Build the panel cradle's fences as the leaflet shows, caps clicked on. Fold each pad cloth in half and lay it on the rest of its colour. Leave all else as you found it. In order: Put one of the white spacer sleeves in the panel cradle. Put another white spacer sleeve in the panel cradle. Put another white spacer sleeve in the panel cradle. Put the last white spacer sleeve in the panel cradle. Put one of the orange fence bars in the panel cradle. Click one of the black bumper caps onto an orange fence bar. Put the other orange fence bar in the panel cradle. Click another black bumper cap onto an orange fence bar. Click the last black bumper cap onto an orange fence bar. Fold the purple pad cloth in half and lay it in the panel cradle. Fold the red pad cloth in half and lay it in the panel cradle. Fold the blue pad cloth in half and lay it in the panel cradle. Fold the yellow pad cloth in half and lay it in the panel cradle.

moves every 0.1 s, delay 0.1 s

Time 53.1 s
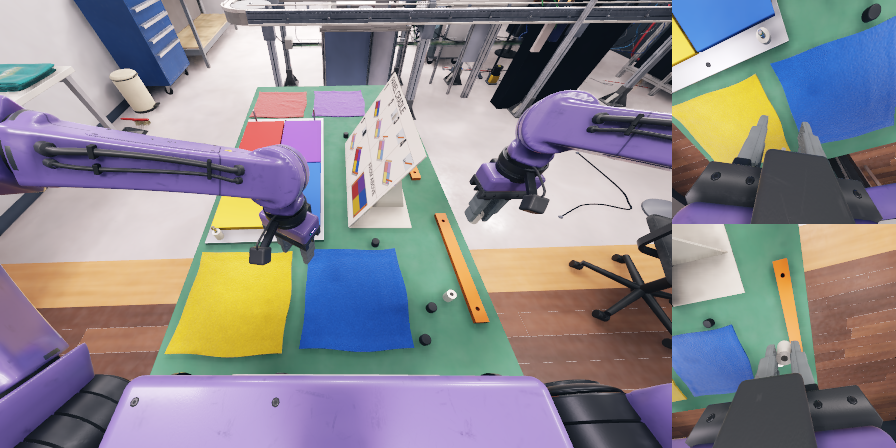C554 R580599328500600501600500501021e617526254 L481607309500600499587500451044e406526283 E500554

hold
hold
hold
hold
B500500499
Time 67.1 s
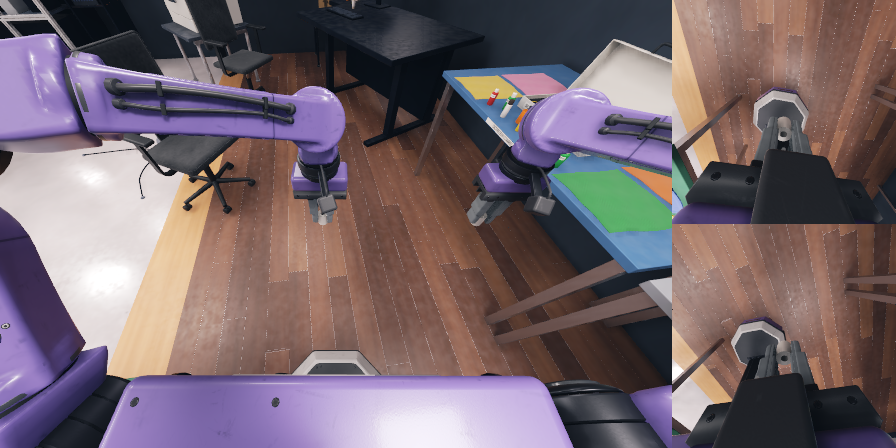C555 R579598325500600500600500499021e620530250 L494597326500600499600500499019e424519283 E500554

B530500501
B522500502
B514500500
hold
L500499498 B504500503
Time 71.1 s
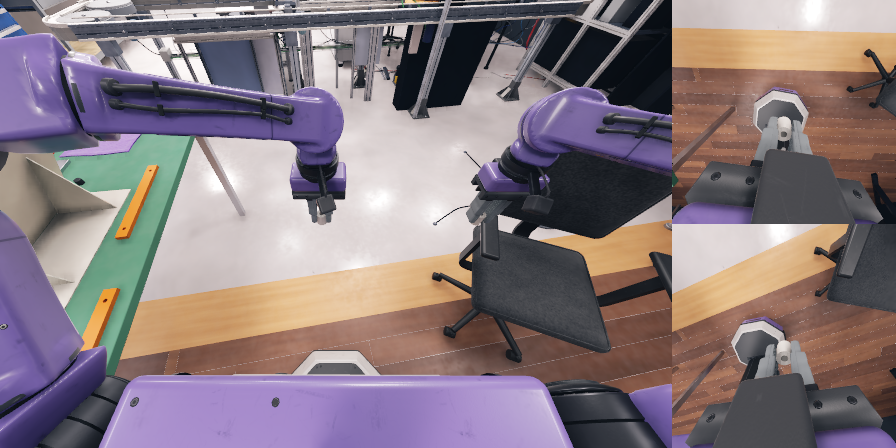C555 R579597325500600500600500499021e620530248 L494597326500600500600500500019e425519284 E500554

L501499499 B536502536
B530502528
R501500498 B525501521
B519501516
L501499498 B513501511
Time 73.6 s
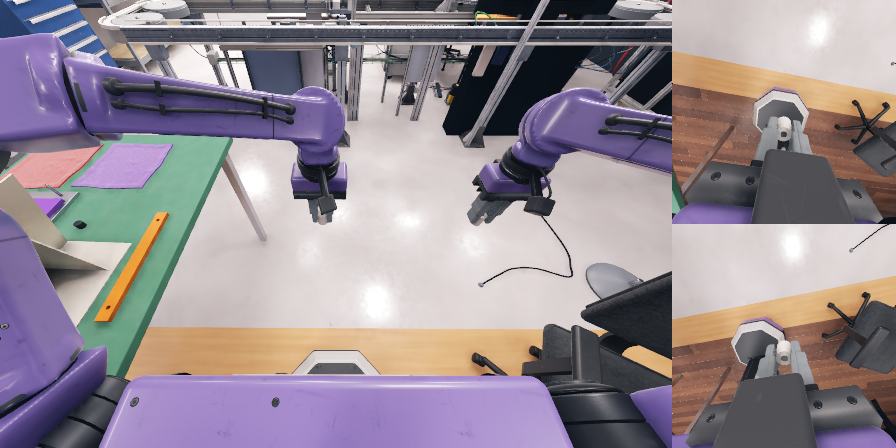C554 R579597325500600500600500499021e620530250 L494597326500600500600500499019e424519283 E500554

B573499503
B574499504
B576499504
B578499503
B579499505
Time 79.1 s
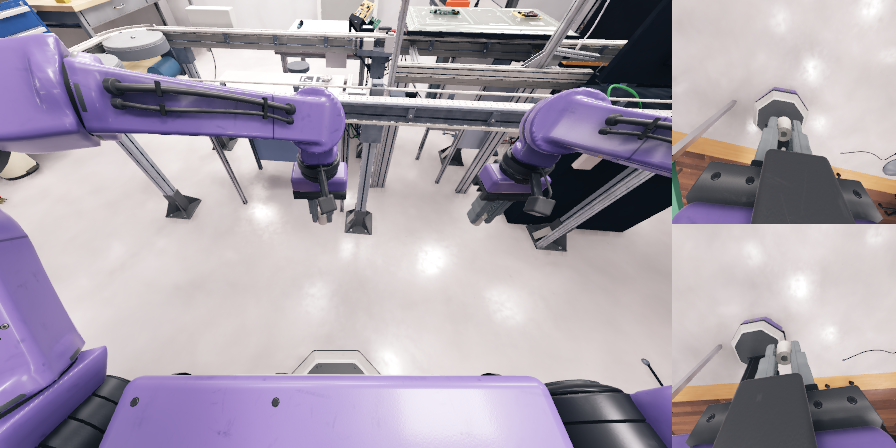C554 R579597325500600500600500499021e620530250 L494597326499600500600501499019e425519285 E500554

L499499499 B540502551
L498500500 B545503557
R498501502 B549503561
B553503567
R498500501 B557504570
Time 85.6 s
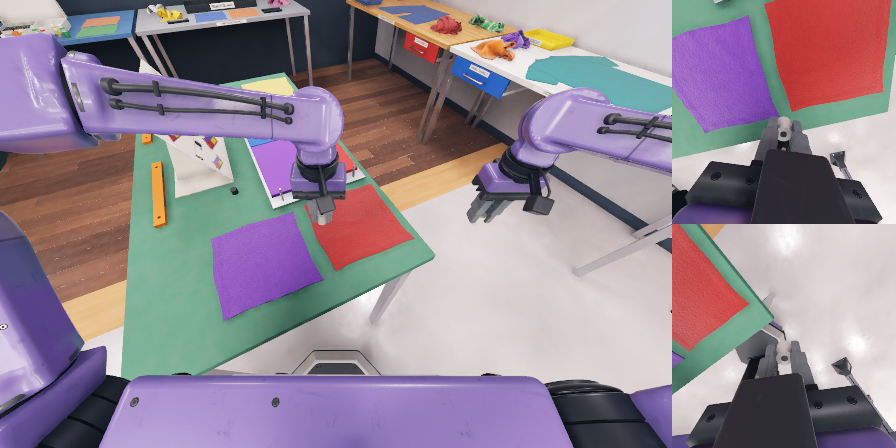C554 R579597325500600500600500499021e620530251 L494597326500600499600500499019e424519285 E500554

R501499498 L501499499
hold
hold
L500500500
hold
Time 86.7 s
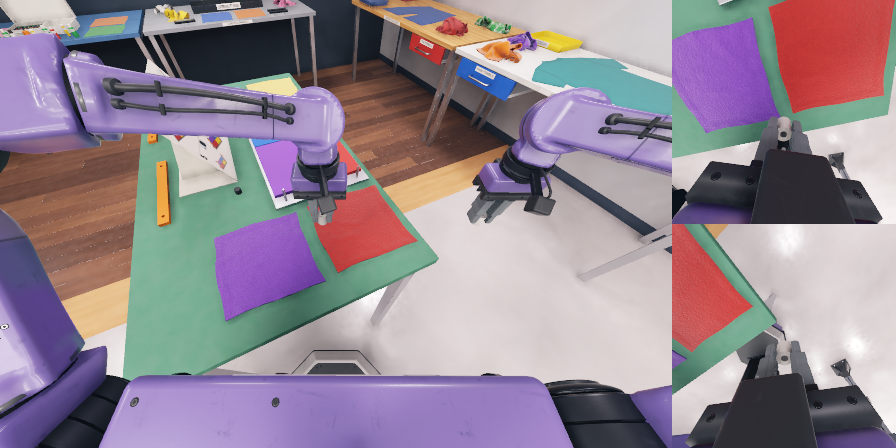C554 R579597325500600500600500499021e620530253 L494597326500600500600500499019e424519286 E500554

B541500516
B553500517
B559500521
B559500523
B552500521
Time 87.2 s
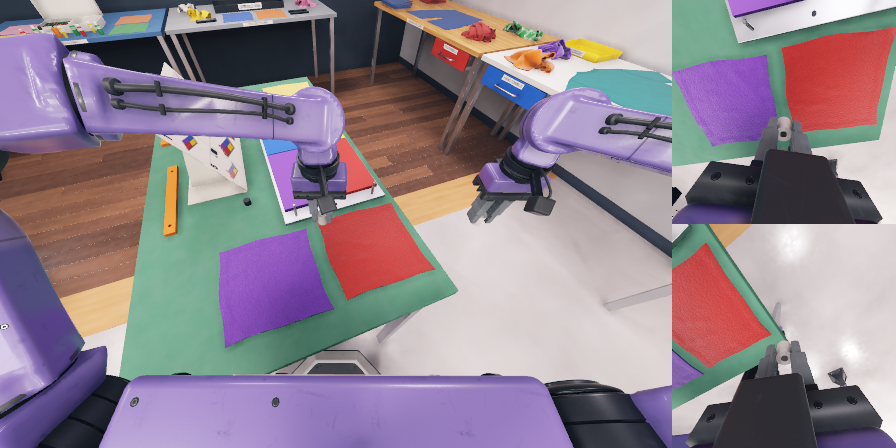C554 R579597325500600500600500499021e620530257 L494597326500600500600500499019e424519288 E500554

B541500518
B526499512
B511499504
hold
hold
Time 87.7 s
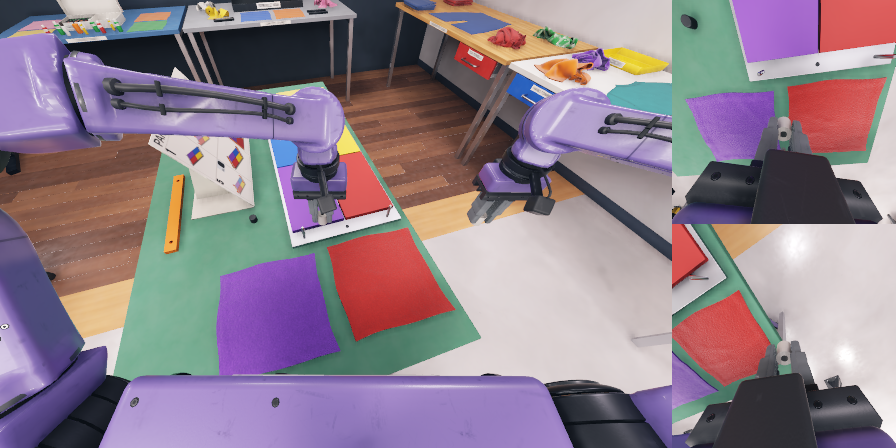C555 R579598325500600499600500499021e620530251 L494597325500600499600500499019e424519284 E500554

hold
hold
hold
hold
hold
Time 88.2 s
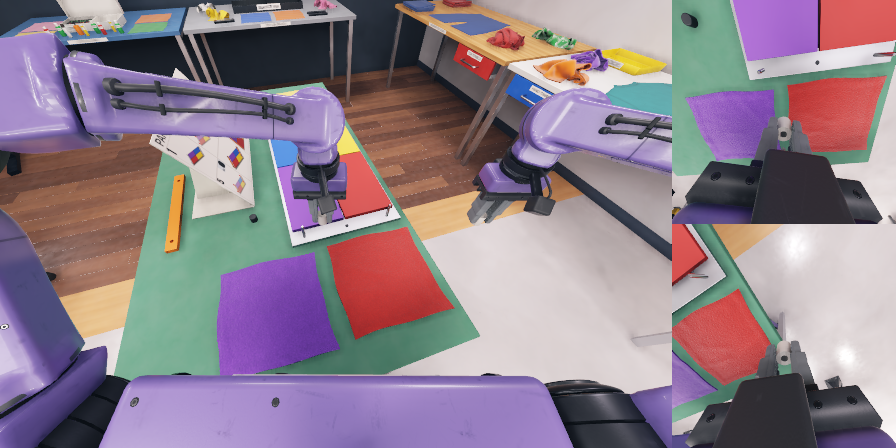C555 R579597325500600500600500499021e620530252 L494597326500600499600500499019e424519285 E500554

hold
hold
R495502505500499500500e500503507 L498502502500499500500 B500500500
R489504509500497500500e500506515 L496504504500498500500
R481507516500496500500e497509527 L492507506500495500500
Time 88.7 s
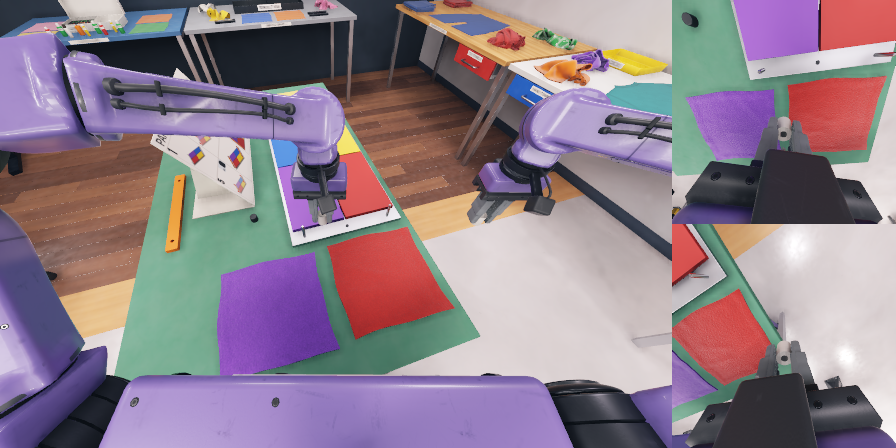C554 R579597325500600500600500499021e620530253 L494597326500600500600500499019e424519286 E500554

R473509523500494500500e491505535 L488510509500494500500
R464513531500492500500e481499543 L484513512500491500500
R457515537500490500500e471495549 L482516515500490500500
R451517541501489501500e461491551 L480517516500489500500
R449518542501488501500 L479518517500489500500
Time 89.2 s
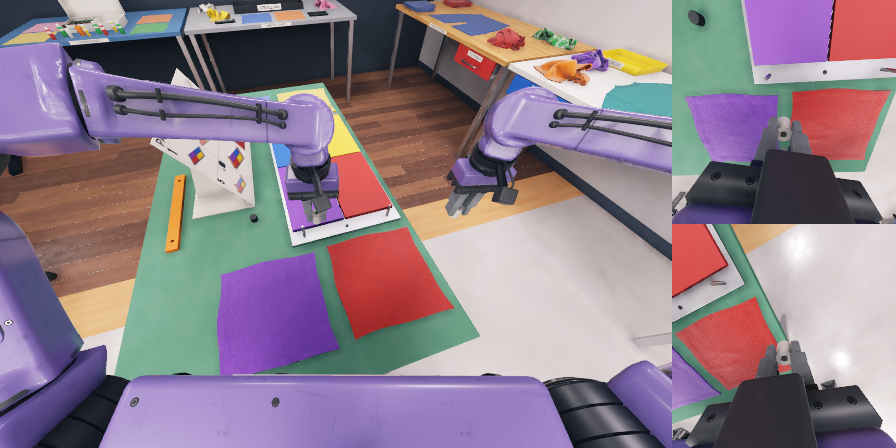C554 R571600333500600499600500506021e615531267 L490600329500600500600500506019e422520287 E500554

R448518543501488501500 L479518517501489500500
R449518542501488501500 L479517516501489500500
R453516539501489501500 L482516515501489500500
R459515534501491501500 L484514513500491500500
R467512527501493500500 L488511510500492500500
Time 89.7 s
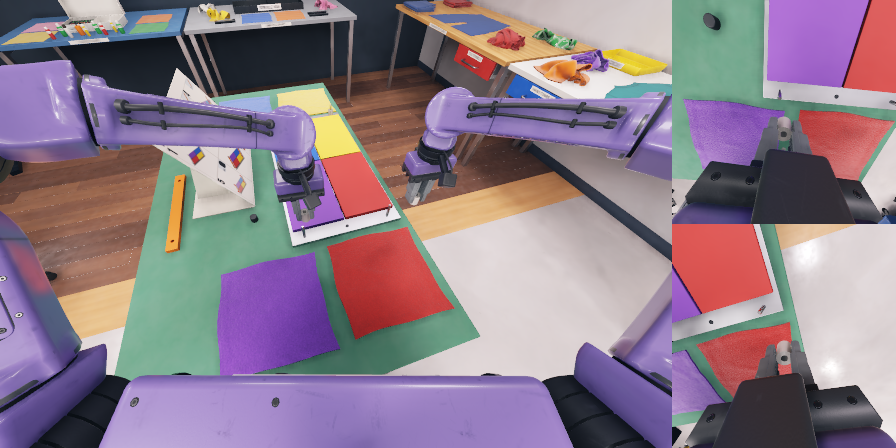C554 R552607349500600499598500521021e598530286 L483607335500600500598500521019e420523288 E500554

R476509521501494500500e477511520 L490508508
R485505513e487508512
L497502502500498500500
hold
hold
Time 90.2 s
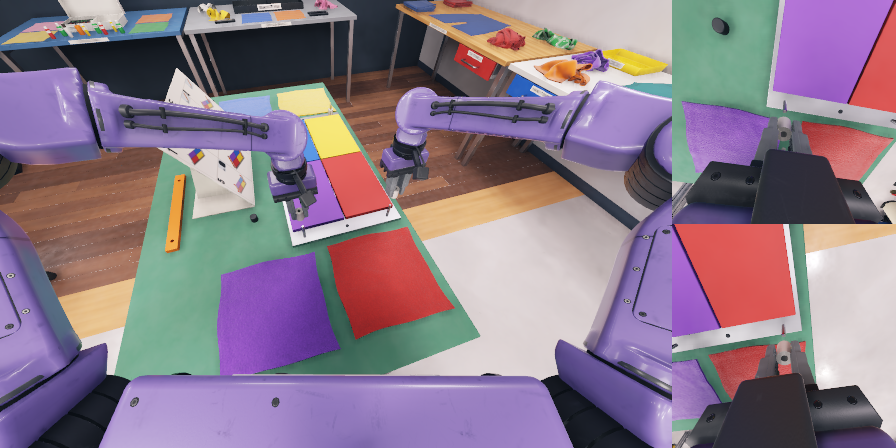C554 R541611358500600500595500530021e590533293 L478611339500600500596500529019e419524289 E500554

L500500500
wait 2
R500501500 L500501500
R500503500 L501503500
R500505499 L501506500
R500507499 L501507500
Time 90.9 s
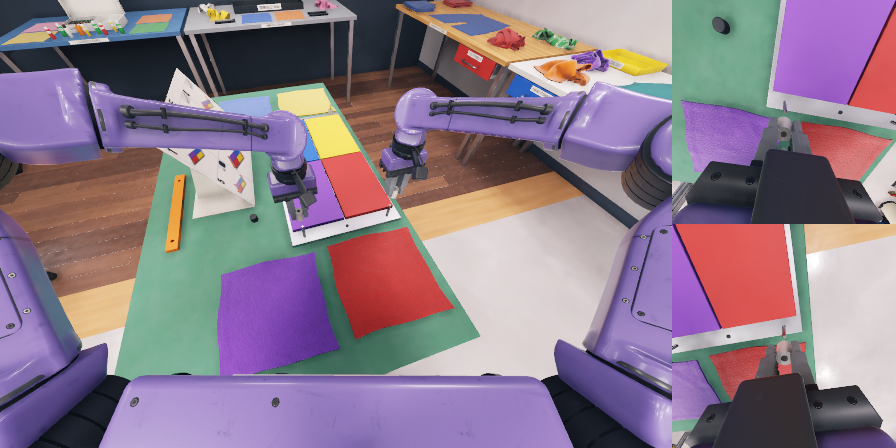C554 R541612358500600500595500530021e589534294 L478611339500600500595500530019e419524289 E500554

R500507499 L501508500
R500508500 L501508500
R500507500 L501508499501501500500e498505504
R500508500 L500508500e497505503
R500508499 L500507500
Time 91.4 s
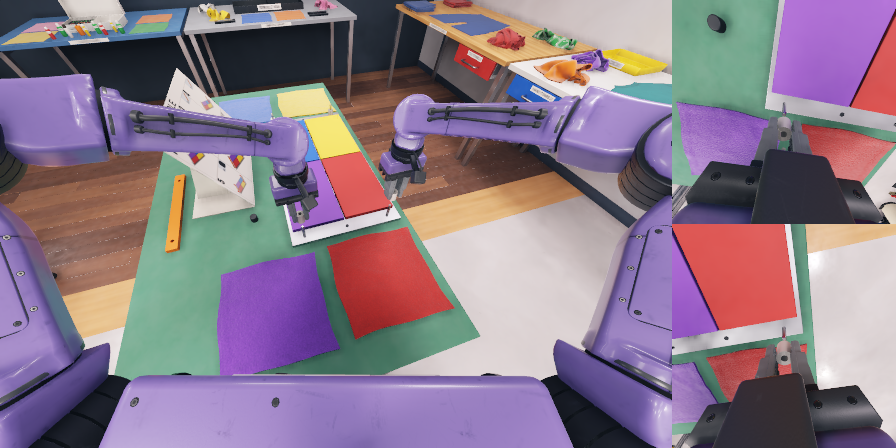C554 R541614358500600500595500530021e589534294 L479614339500600500595500530019e420525290 E500554

R500508499 L500507500500500499500
R500508500 L500507500
R500507500 L500508500
R500508500 L500508500
R500507500 L500508500
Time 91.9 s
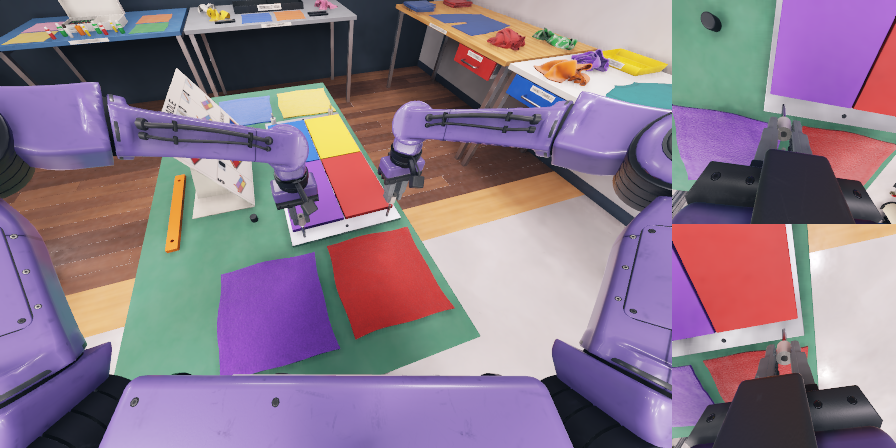C554 R541617358500600500595500530021e589535295 L479617339500600500596500529019e419526291 E500554

R500508500 L500507500
R500507500 L500507500
R500508500 L500507500
R500508500 L500508500
R500508499 L500508500
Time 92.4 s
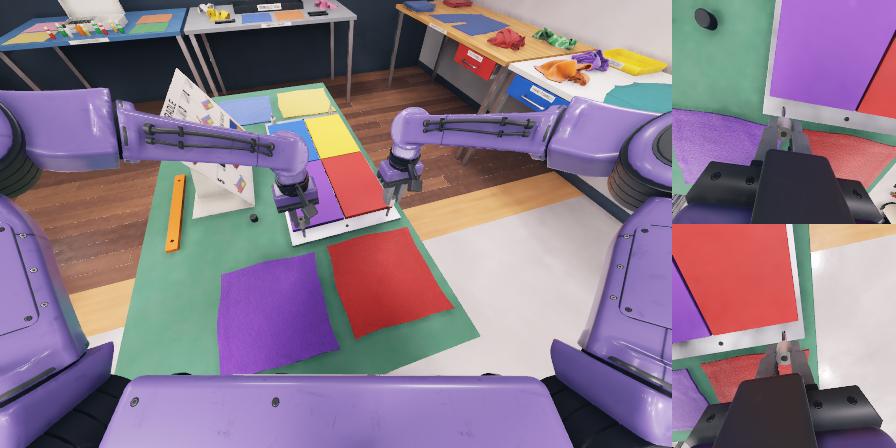C554 R541620358500600500595500530021e589536296 L479620339500600500596500529019e420527292 E500554

R500507499 L500508499
R500508500 L500508499
R500507500 L500508500
R500508500 L500507500
R500507500 L500507500
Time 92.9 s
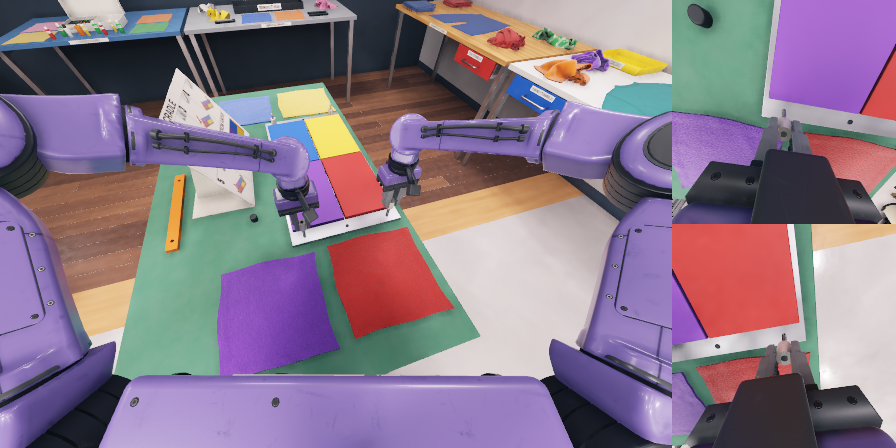C554 R541623358500600500595500530021e589537296 L479623339500600500596500529019e420528293 E500554

R500508500 L500507500
R500508500e502506503 L500508500
R500508500 L500508500
R500508500 L500508500
R500507500 L500508500
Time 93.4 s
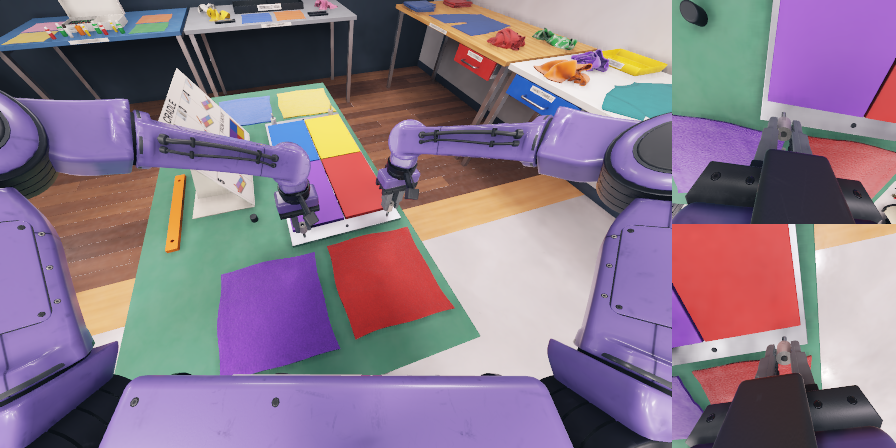C554 R541626358500600500595500530021e589539297 L479626339500600500596500529019e421529294 E500554

R500507500 L500507500e500505503
R500507500 L500507500e500505503
R500508500 L500507500e500505503
R500508500 L500507500e501504503
R500508500 L500508500e501504503
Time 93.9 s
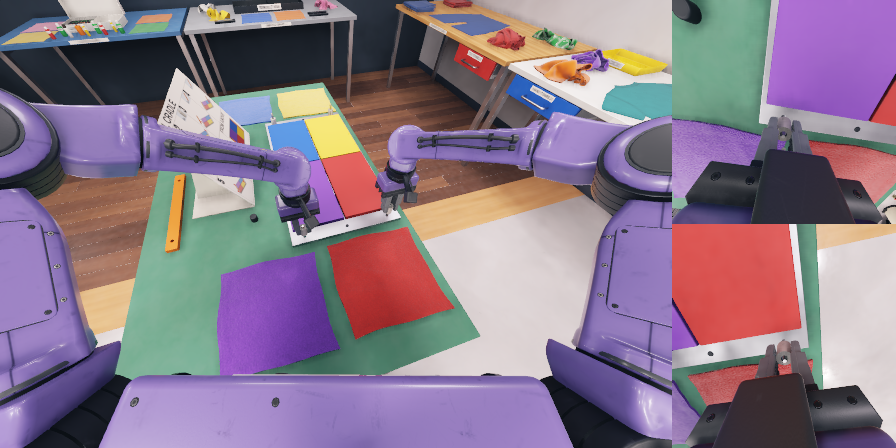C554 R541629358500600500595500530021e589540298 L479629339500600500596500529019e421531295 E500554

R500507500 L500508500e501503503
R500507500 L500508500e502503503
R500507500 L500508500e502503503
R500508500 L500508500e502503503
R500507500 L500506500e501503502
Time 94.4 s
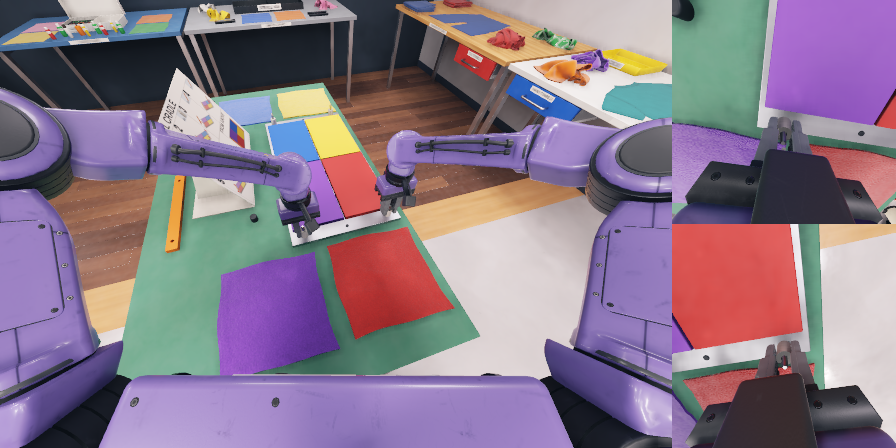C554 R541632358500600500595500530021e589542299 L479632339500600500596500529019e422532297 E500554

Le501502502
hold
hold
hold
hold
R500500500500500500523 L500500500500500500525
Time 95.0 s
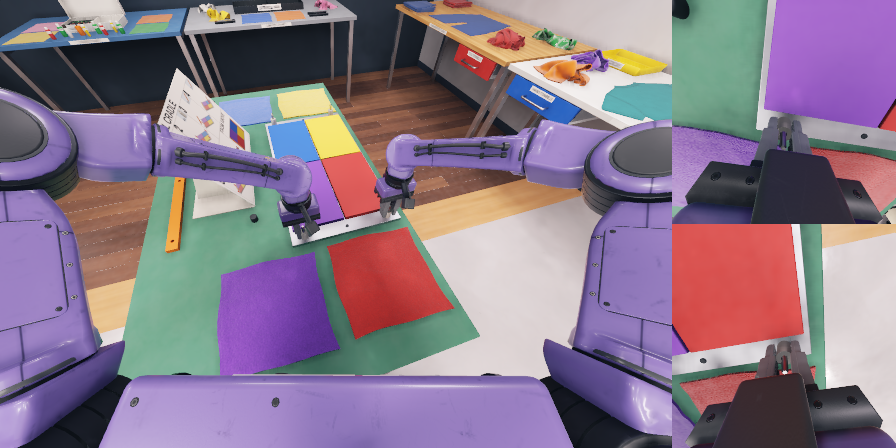C554 R541634358500600500595500530021e588543299 L479634339500600500596500529019e422533297 E500554

hold
hold
R500500499
hold
hold
R500500500
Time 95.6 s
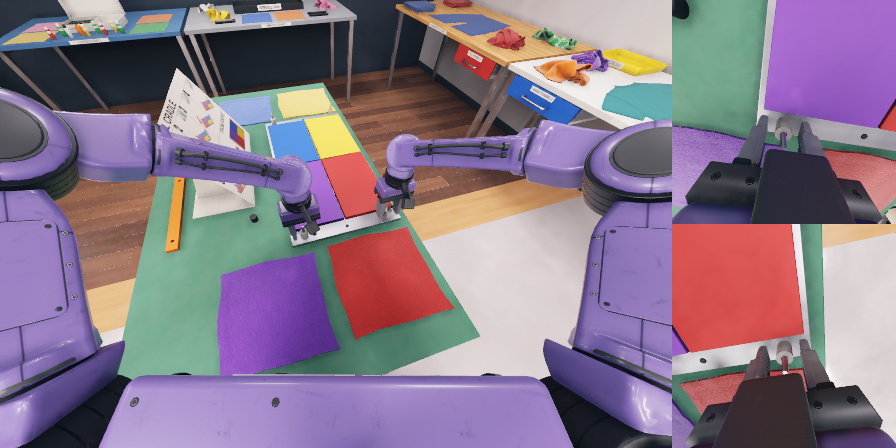C554 R541634358500600500595500530044e588543299 L479634339500600500596500529044e422533297 E500554

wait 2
R500498500 L500494499
R500495500 L500486499
R500492500 L500474500
R500488500 L500466500e494487488
R500485500 L500462500e493487487
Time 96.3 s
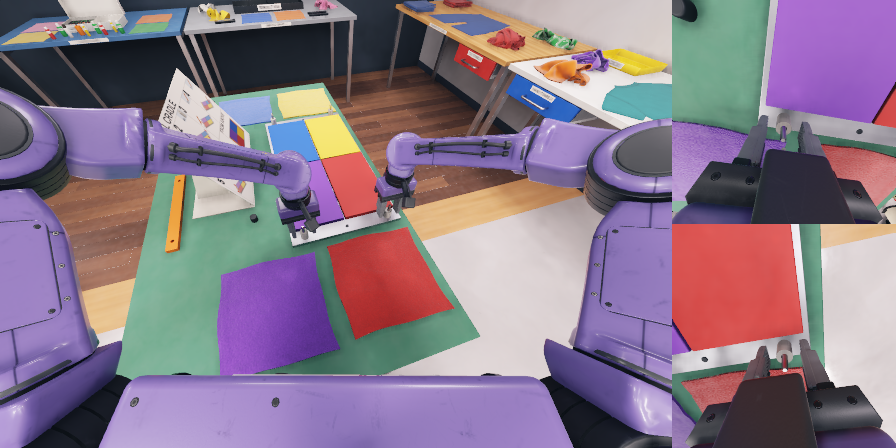C554 R541633358500600500595500530044e588542299 L479629339500600500596499529044e422531296 E500554

R500482500 L499464499e492488487
R499481500 L492470497e489489487
R499481500 L484477495e484491486
R500481500 L472484491e475493482
R500481500 L461488487e467495478
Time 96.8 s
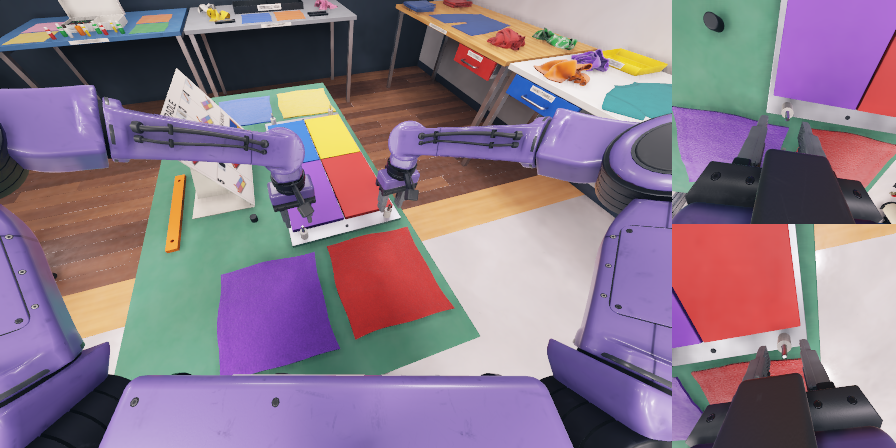C554 R541626358500600500595500530044e589539297 L476617338501600500596499529044e418526291 E500554

R500482500 L450489484e459497472
R499483500 L443491482e453500466
R500484500 L437492480e450505462
R500485499500498500504 L435494479e449510458
R501485499500497500500 L435495480e450514457
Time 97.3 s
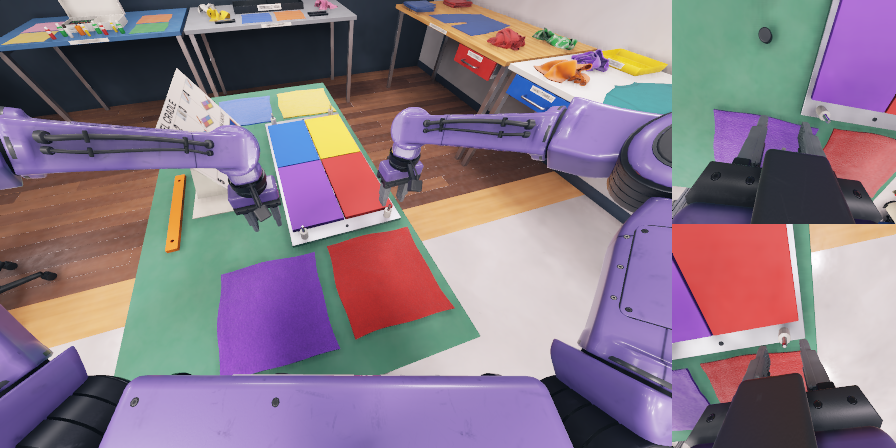C554 R541619358500600500595500530044e589537296 L456613332501600501596499529044e402525280 E500554

R502486498500495500500 L436497480e453518456
R504486498500495500500 L439498483e458522458
R505486497500495500504 L441500484499500501503e460527460
R506486496500495500500 L440501486e458543461
R507486495500495500500 L437501488e456561462
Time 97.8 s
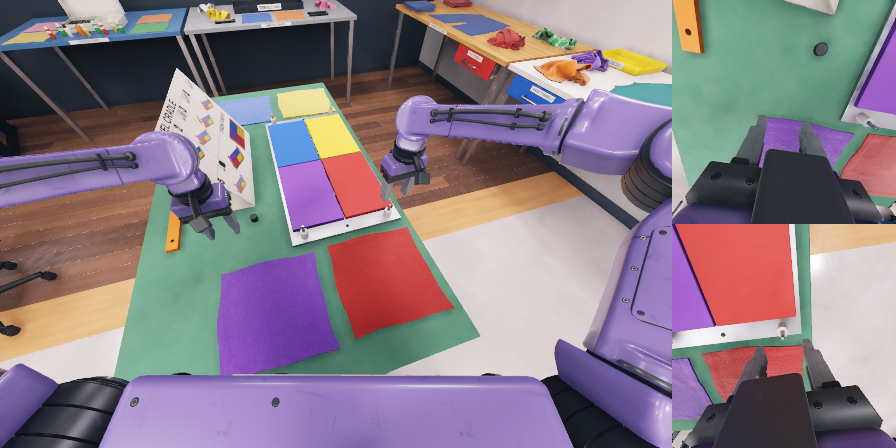C554 R542614358500600500593500536052e591535294 L433612325501600501596499529047e384533263 E500554

R507487495500495500500 L434502491e458578464
R508487494500495500504 L433503494500500501504e466586467
R509488494499495500500 L433504496e477583473
R511488493499495500500 L435505499
R512488492500495500500 L439505503
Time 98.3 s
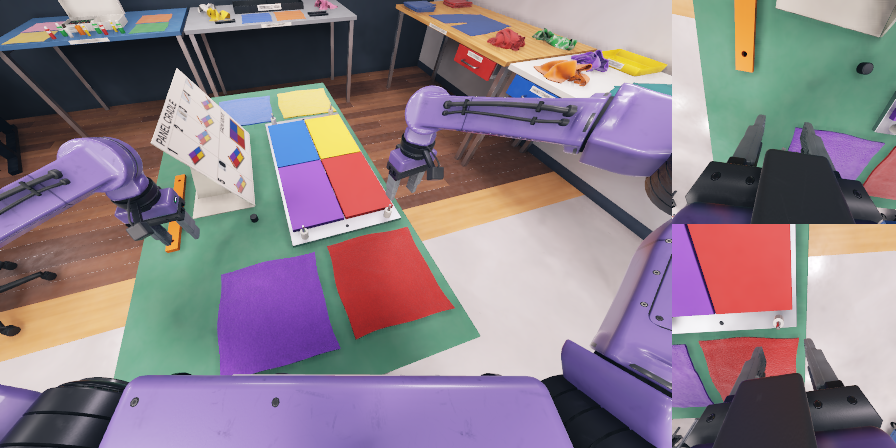C554 R545609355500600500591500542056e594533291 L409613323502600501596498529051e369560249 E500554

R513488491500495500504 L444505506499499502505
R514489491500495500500 L453504511
R515489491500495500500 L462504516
R515489490500495500500 L471504522e501479512
R516490489500495500504 L479505528e503474518
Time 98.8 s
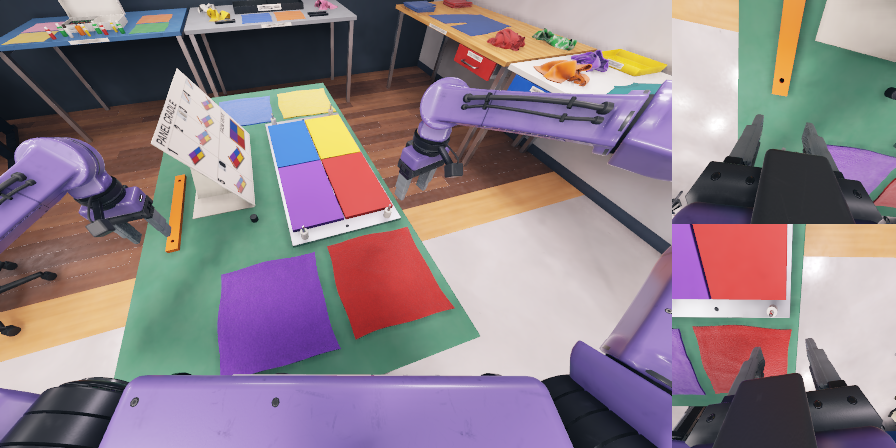C554 R550605352500600500588500548060e599532287 L390615326501600500596499530056e367572246 E500554

R517490489500495500500 L483506534e507468526
R517490488499495500500 L485507540
R518491488499495500500 L483508545
R518491487499494500504 L482508549
R519492487500495500500 L481510553
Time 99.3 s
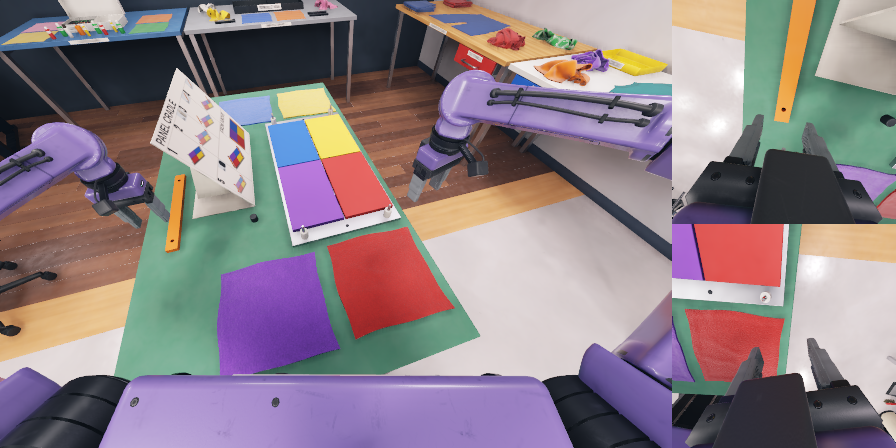C554 R556600348499600500584501554068e605531281 L382617340500600499596500530056e370559255 E500554

R519493487500495499500 L481510556
R518494488500495499500e517505486 L482510554
R516495489 L483508550502499501500
R513495491500497500500 L487507541
R510497493500498500503 L490505531
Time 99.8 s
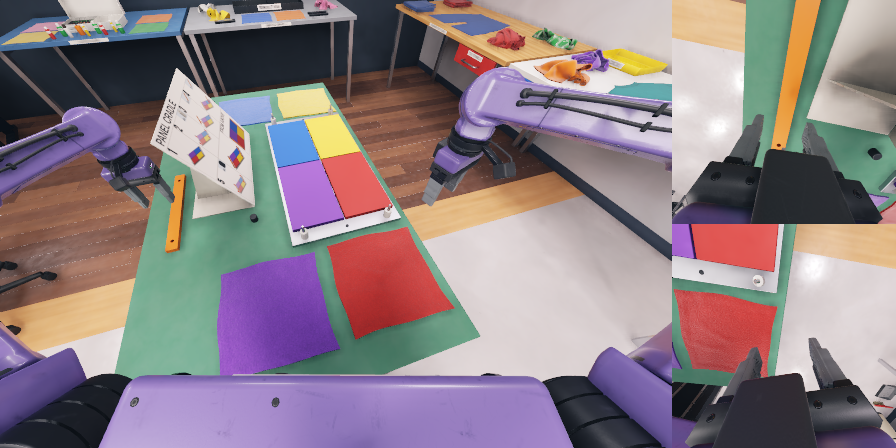C554 R563598343500600500581500559068e611533275 L375621359500600499595500530056e380552275 E500554

L494504519
R503499498499499500500 L496502510501500500500
R501499499
hold
hold
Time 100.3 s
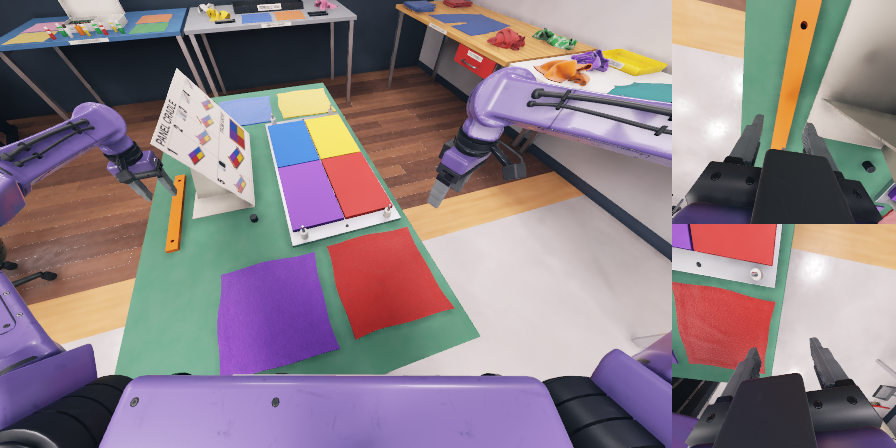C554 R565597342500600500580500560071e613534273 L373622366500600500595500530056e386554284 E500554

hold
L501505501
L501512502e500508503
L501522502
L501529502
L501535502
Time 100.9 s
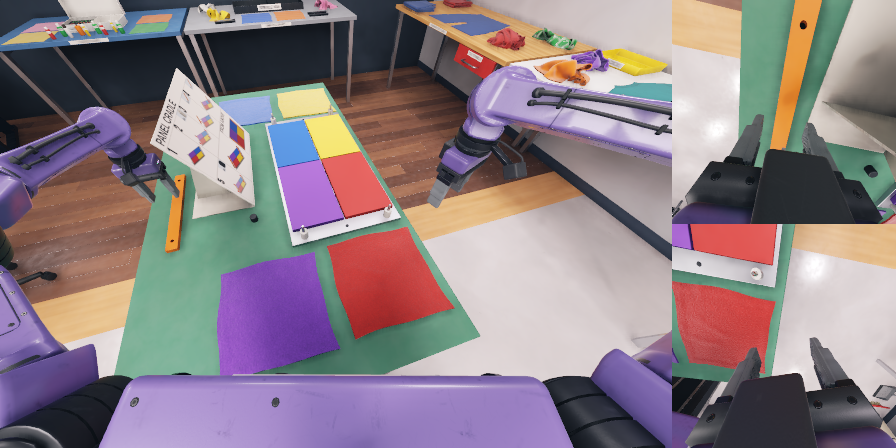C554 R565597342500600499580501560071e613533274 L373626366500600500595500530056e386555284 E500554

L501536501
L500532501
L500526500500499500500
L500516500
hold
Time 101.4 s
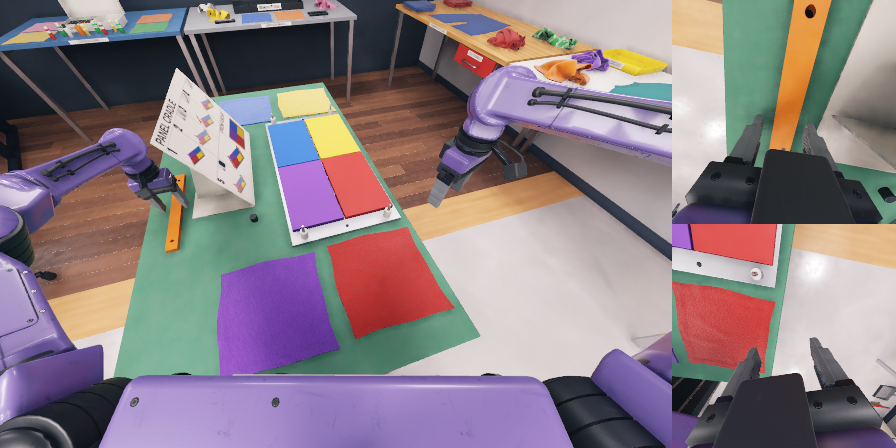C554 R565597342500600499580500560071e613533273 L374638367500600500595500531056e387560287 E500554

L500503500500500500500
hold
hold
hold
L500500500500500500460
L500500499500500500460
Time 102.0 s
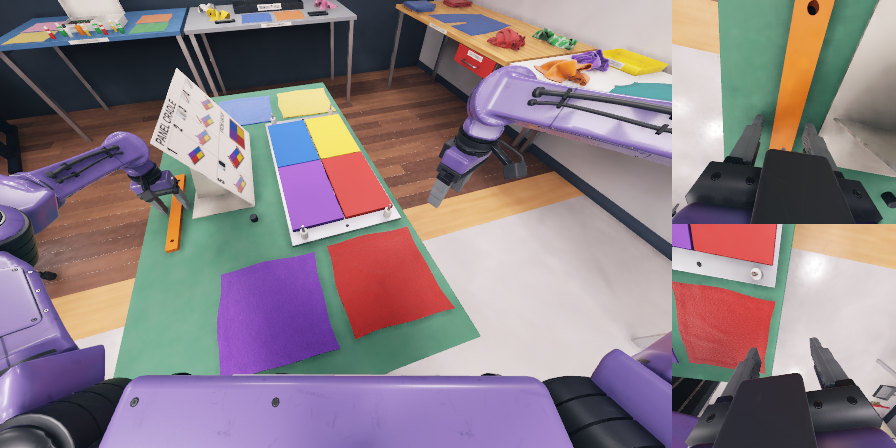C554 R565597342500600499580500560071e613533274 L374639367500600500595500531056e387561287 E500554

L500500499500500500460
L500500499500500500490
L500500500500500500490
L500500500500500500490
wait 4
L500493499
L500485497
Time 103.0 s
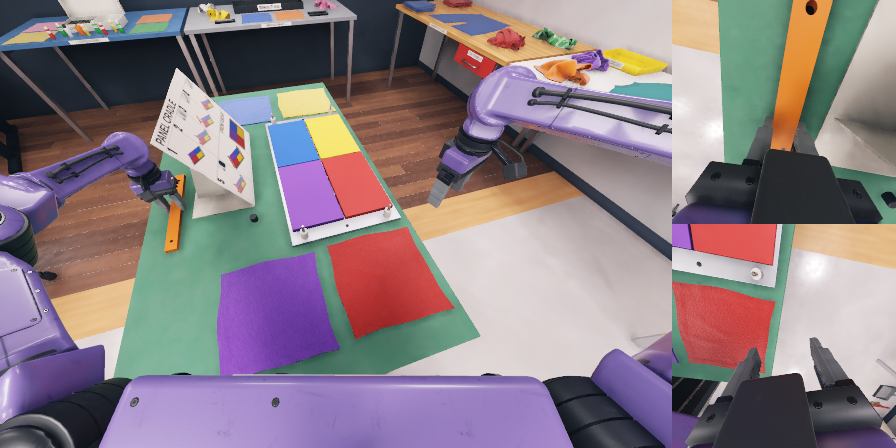C554 R565597342500600499580500560071e613533274 L374639367500600500595500531031e387561287 E500554

L501474495
L502468490e490487485
L504466483
L508468475
L512471465
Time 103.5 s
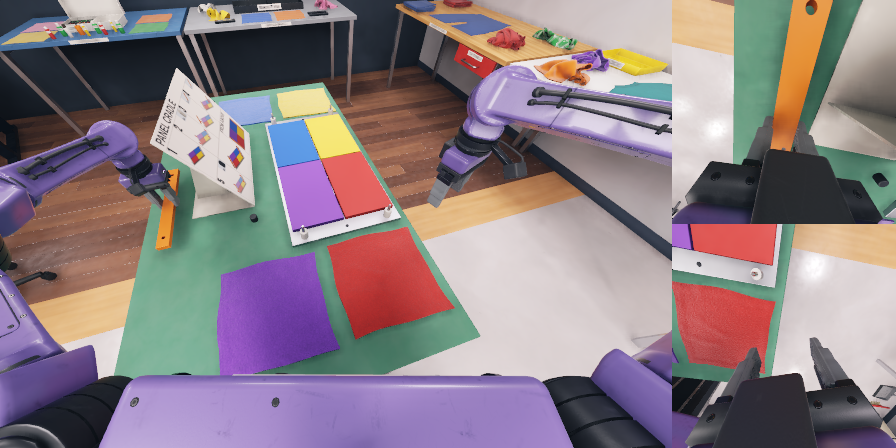C554 R565597342500600499580501560071e613533273 L374630363500600500595500531031e384557283 E500554

L516475455
L519478445e470503443
L522481438e469517437
L523484435
L525487435
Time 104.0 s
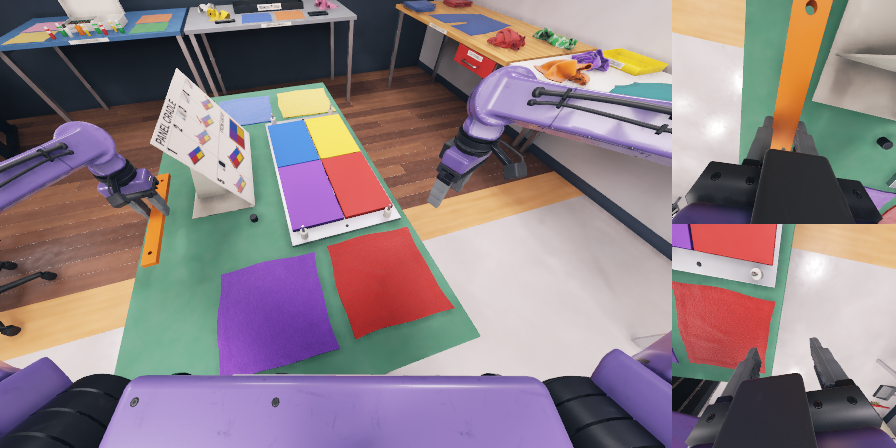C554 R565597342500600499580501560071e613533274 L380621345500600501595500531031e374555264 E500554

L525489438499502499500
L527491442499503500500
L532492446499506500500e496554463
L539492449499508500500
L547493453499510500500
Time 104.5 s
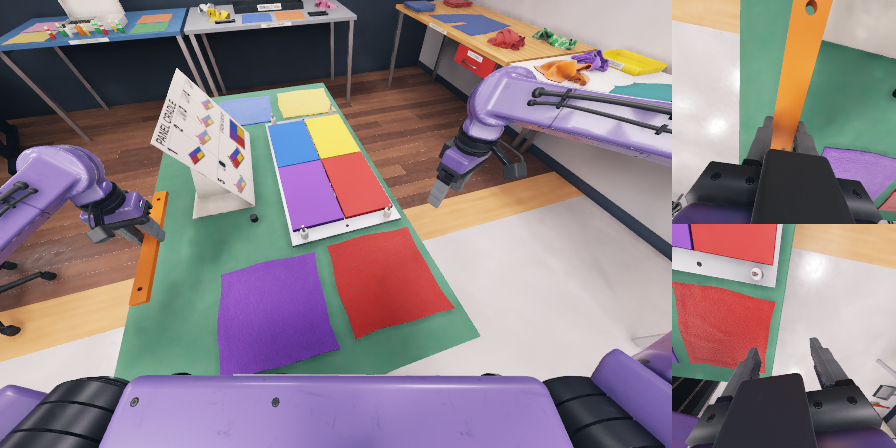C554 R565597342500600499580501560071e613533274 L391617322500600501596500527031e367575244 E500554

L553493459499511500500
L555495470499512500500
L554497482499514500500
L550499494499516500500
L548500503499518499500
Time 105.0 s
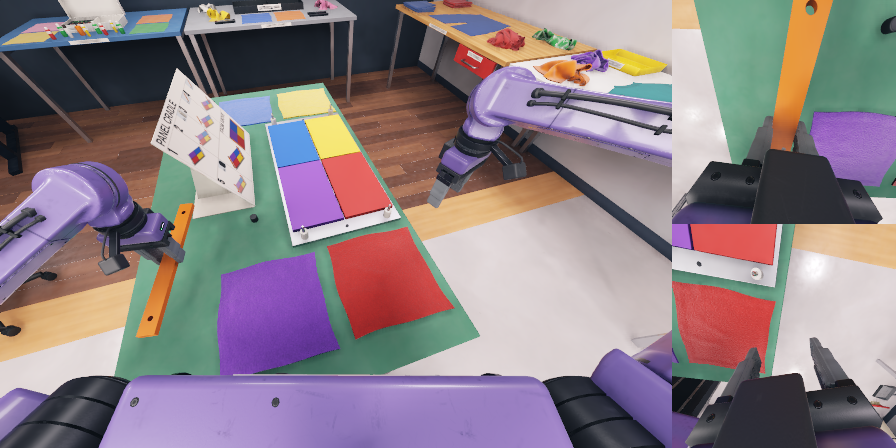C554 R565597342500600499580500560071e613533274 L410615310499600500599501512031e367580240 E500554

L546500509499520499500
L546500512500521499500
L547500514500522499500
L548500515500522499500
L549500516500522499500
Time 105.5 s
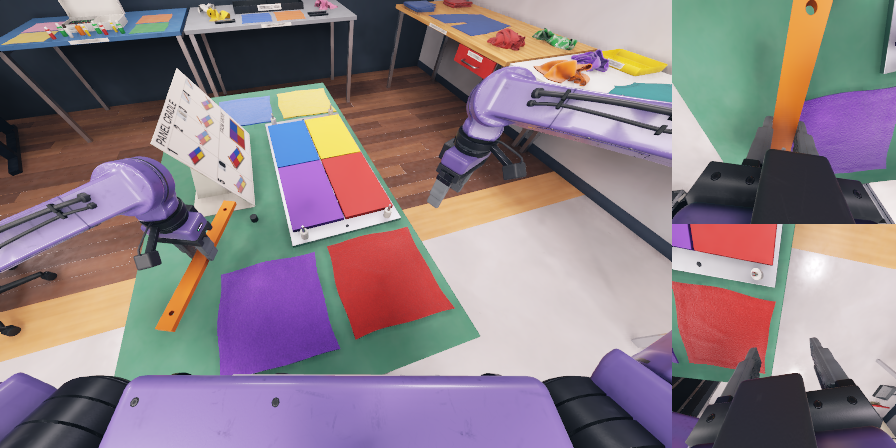C554 R565597342500600499580500560071e613533274 L428615313499600500599501486031e369563251 E500554

L550499516500521499500
L551500516500521499500
L552500517500521499500
L552500517500522499500
L553500518500522499500
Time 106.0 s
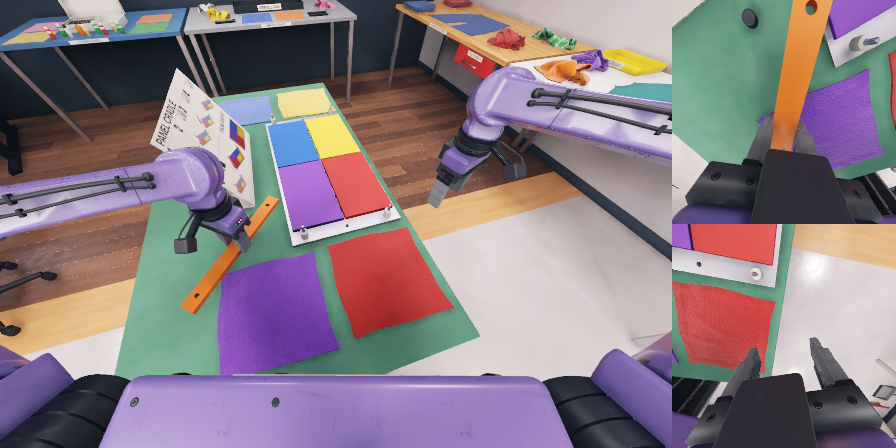C554 R565597342500600500580500560071e613533274 L444615319499600499592500462031e379546268 E500554

L553500518500522499500
L554500519501522499500
L555500521501521499500e543494540
L556500523500521499500e545498539
L557500524500521499500e547503538
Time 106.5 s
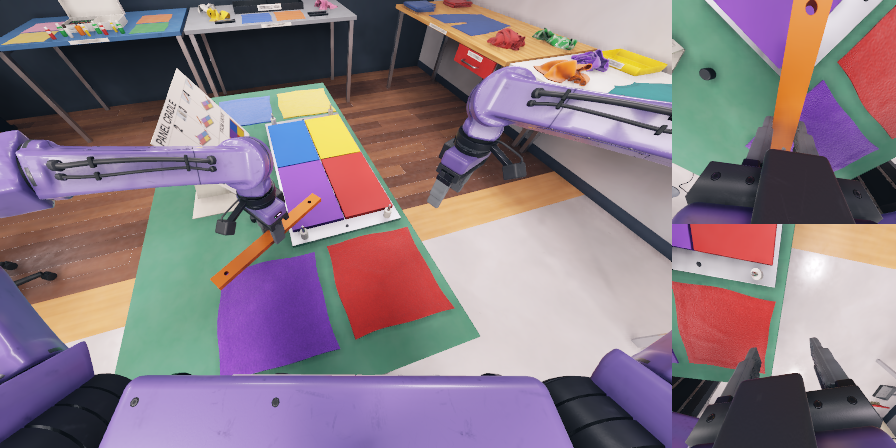C554 R565597342500600500580500560071e613533274 L466614327499600500576501435031e394538284 E500554

L558501526500522499500e549505536
L558501526500522499500e550508533
L557500527500522499500e551510531
L555500526500522499500e550513527
L553500526501522499500
